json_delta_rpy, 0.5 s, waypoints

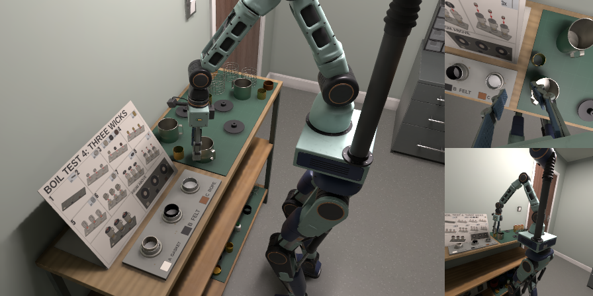R 421 199 114, 7 5 -100, 49 -87 -1, 64. Base. Camera -32 1083 1004, 28 -69 -67, -93 -38 0

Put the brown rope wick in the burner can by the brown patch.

{"arm": {"position": {"x": -3.5, "y": -187.6, "z": 3.3}, "rotation": {"roll": -0.4, "pitch": 0.2, "yaw": -24.2}}, "base": {"forward": 0.0, "left": 0.1, "turn_left": 0.0}}
